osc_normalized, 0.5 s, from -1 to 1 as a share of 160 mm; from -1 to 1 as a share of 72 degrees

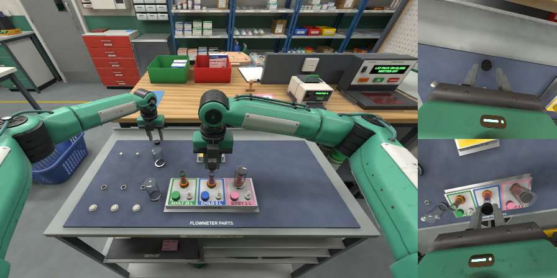R 488 -10 154, -2 0 -100, -1 -100 0, 26. L 745 257 44, 0 -1 -100, -1 -100 1, 42. Base. Head 0 41. Camera 141 1 570, 75 0 -66, 0 -100 0

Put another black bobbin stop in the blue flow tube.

[-0.005, -0.004, -0.144, 0.000, 0.000, 0.000, 0.69, 0.006, -0.001, -0.119, 0.000, 0.000, 0.000, 0.24, 0.000, 0.000, 0.000, 0.000, 0.000]
